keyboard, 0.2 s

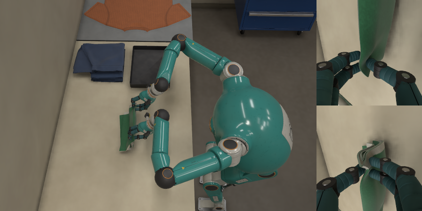R -120 1547 1100, -58 81 1, 81 58 0, 3, tips 0 -14 144, 12 7 146, -12 6 145. L -122 1547 909, -59 81 0, 81 59 -1, 5, tips 0 3 142, 12 -21 146, -12 -18 147. Base. Camera 1651, 0 81 58, 100 0 0

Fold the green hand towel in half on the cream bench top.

R> x3 L> x5 B 2 0 0.0
